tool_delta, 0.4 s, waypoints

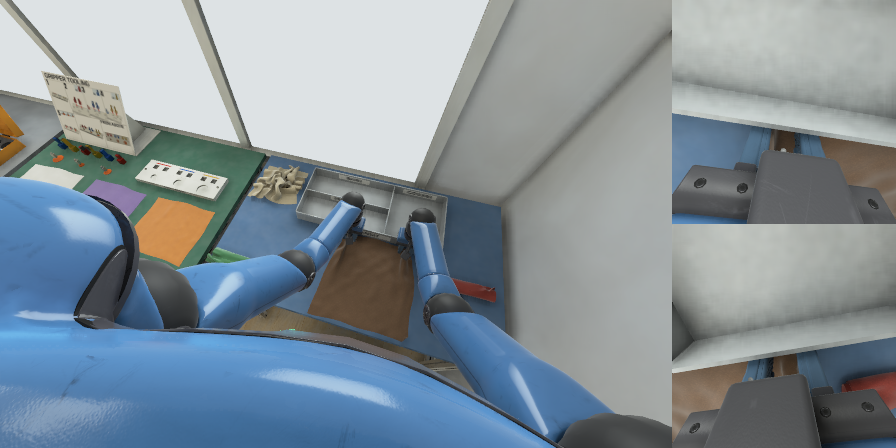R 264 883 409, 1 100 1, 96 0 -29, 29. L 55 883 472, 0 100 1, 96 0 -29, 29. Base. Camera 896, 0 86 51, 100 0 0

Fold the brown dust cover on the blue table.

R499495505501499500490 L499505504500499500490 B500500500
